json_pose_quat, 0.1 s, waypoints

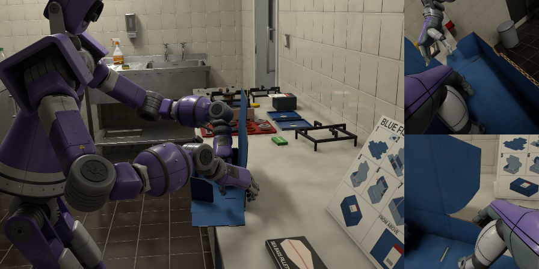R 501 -136 911, 5 56 -83, 100 -9 0, 55, tips 15 12 124, 21 82 125, 4 82 125, -12 82 121. L 478 66 878, 0 0 -100, 8 100 0, 56, tips 15 -12 125, 21 -83 126, 4 -82 125, -13 -83 121. Base. Camera 334 -1279 1420, 6 96 -28, 100 -8 -4
{"right": {"position": [0.501, -0.136, 0.911], "rotation": [0.197, -0.705, -0.645, -0.217], "gripper": 0.055, "thumb": [0.015, 0.012, 0.124], "index": [0.021, 0.082, 0.125], "middle": [0.004, 0.082, 0.125], "ring": [-0.012, 0.082, 0.121]}, "left": {"position": [0.478, 0.066, 0.878], "rotation": [0.002, 0.039, 0.999, -0.002], "gripper": 0.056, "thumb": [0.015, -0.012, 0.125], "index": [0.021, -0.083, 0.126], "middle": [0.004, -0.082, 0.125], "ring": [-0.013, -0.083, 0.121]}, "base": [0.000, 0.000, 0.000]}

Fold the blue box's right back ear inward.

{"right": {"position": [0.464, -0.116, 0.909], "rotation": [0.176, -0.712, -0.651, -0.193], "index": [0.021, 0.083, 0.125], "middle": [0.004, 0.083, 0.125]}, "left": {"position": [0.476, 0.068, 0.871], "rotation": [0.000, 0.040, 0.999, 0.000], "thumb": [0.015, -0.012, 0.124], "middle": [0.004, -0.084, 0.126], "ring": [-0.012, -0.083, 0.121]}}
